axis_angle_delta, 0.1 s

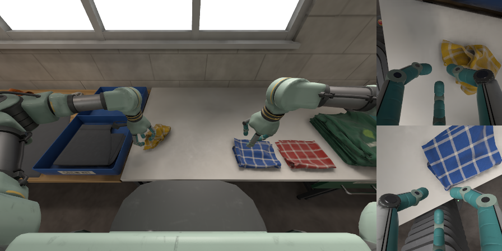R 409 -265 998, 8 0 -100, -88 -46 -8, 42, tips 0 -29 147, 25 14 146, -25 14 147. L 454 207 930, 0 -1 -100, 77 64 -1, 29, tips 0 22 146, 20 -11 146, -19 -11 146. Base. Head 0 49. Camera 104 0 1431, 66 0 -75, 0 -100 0

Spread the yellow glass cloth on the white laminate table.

right position: 0.0 0.0 0.0; rotation: 0.98 0.21 0.05 0.1; gripper: 4.2; thumb: 0.0 0.0 0.0; index: 0.0 0.0 0.0; middle: 0.0 0.0 0.0
left position: 1.0 2.1 -3.4; rotation: 0.00 0.00 -1.00 8.9; gripper: 2.9; thumb: 0.0 0.0 0.0; index: 0.0 0.0 0.0; middle: 0.0 0.0 0.0
base: 0.0 0.0 0.0
